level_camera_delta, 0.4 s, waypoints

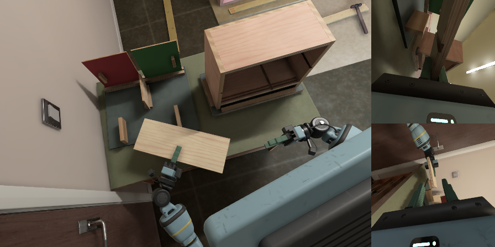R 261 882 203, -95 0 -31, 0 -100 0, 44. L -113 905 193, 35 1 94, -3 -100 2, 12. Base. Camera 1024, -9 94 32, 100 9 0

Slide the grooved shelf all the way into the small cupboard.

R470500490 L586489483502552499489 B500500500
